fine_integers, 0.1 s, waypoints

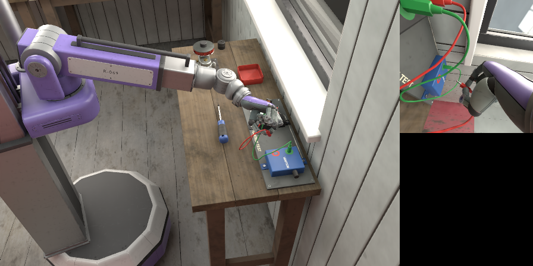R 609 -413 114, -23 -84 -48, 89 -39 25, 0, tips 18 38 104, 19 55 103, 7 33 70, -8 29 64, -17 31 57. Camera 175 -1084 950, 21 66 -72, 93 -36 -6
60930,-41293,11376,19419,10714,-9153,0,1849,3833,10447,1928,5542,10341,706,3290,7025,-797,2869,6365,-1733,3075,5662

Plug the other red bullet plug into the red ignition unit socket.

62396,-43380,9031,16575,12510,-11278,3,2140,6032,8448,2329,3842,9136,698,3302,7080,-864,2890,6277,-1625,3085,5681
